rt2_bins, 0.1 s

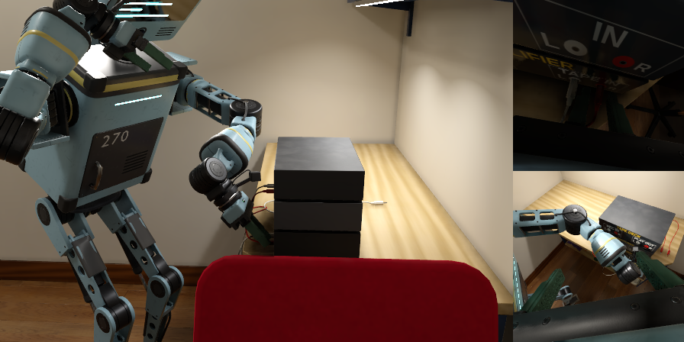R 353 -106 447, 32 70 -63, 94 -33 12, 110. L 604 -29 35, 60 27 -75, 49 -87 8, 26. Base. Camera 1164 -888 551, -53 79 -32, 83 56 -1

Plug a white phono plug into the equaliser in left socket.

0 128 128 128 128 128 128 0 127 127 129 128 128 128 196 128 128 128
